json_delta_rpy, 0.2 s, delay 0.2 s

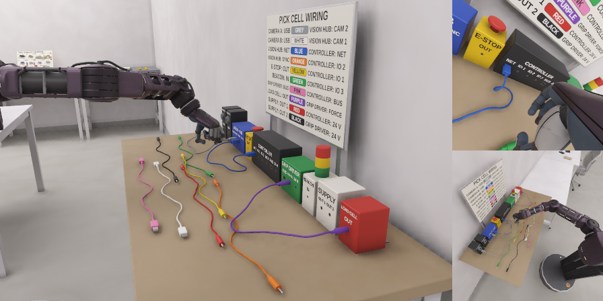R 607 -398 89, -2 -2 -100, 60 -80 1, 16, tips 14 19 90, 14 59 91, 5 37 62, -8 34 55, -17 33 50. Base. Camera -71 -1269 417, 62 73 -30, 76 -65 -2

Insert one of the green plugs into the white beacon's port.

{"arm": {"position": {"x": -5.4, "y": 1.8, "z": -8.6}, "rotation": {"roll": -6.4, "pitch": 5.7, "yaw": 9.0}, "grip": 0.15, "thumb": {"thumb_x": 0.1, "thumb_y": 1.1, "thumb_z": 0.2}}}
